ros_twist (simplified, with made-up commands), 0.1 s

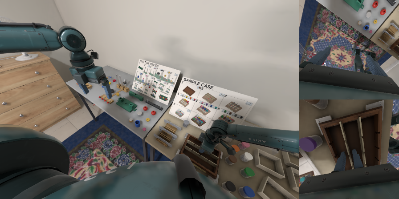R 410 -200 817, 0 0 -100, -94 34 0, 22. L 373 338 1128, 0 0 -100, 0 -100 0, 110. Base. Head 16 43. Camera 109 23 1406, 71 20 -68, 28 -96 0

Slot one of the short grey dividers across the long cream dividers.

right_twist: {linear: {x: 0.000, y: 0.000, z: 0.100}, angular: {x: 0.00, y: 0.00, z: 0.00}}
right_gripper: {position: 0.022}
left_twist: {linear: {x: 0.000, y: 0.000, z: 0.000}, angular: {x: 0.00, y: 0.00, z: 0.00}}
left_gripper: {position: 0.110}
cmd_vel: {linear: {x: 0.000, y: 0.000}, angular: {z: 0.00}}
head: {pan: 0.00, tilt: 0.00}
